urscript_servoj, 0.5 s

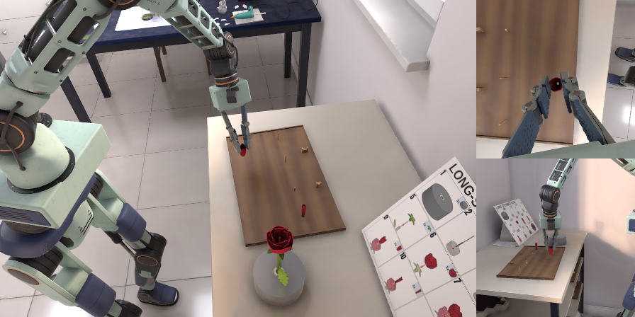R joints -29 47 24 101 -51 53 -42, 434 284 914, 21 -30 -93, -81 -59 1, 19. Torso joints 433. Base. Camera 624 -424 1629, -19 66 -73, 98 20 -8
servoj([-0.5005, 0.8212, 0.4235, 1.7585, -0.8957, 0.9284, -0.7246])
rq_move(219)
set_torso([0.433])
set_base([0.000, 0.000, 0.0000])

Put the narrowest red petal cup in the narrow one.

servoj([-0.3040, 0.7162, 0.4020, 1.7650, -0.7910, 0.9829, -0.8507])
rq_move(230)
set_base([0.000, 0.000, 0.0001])
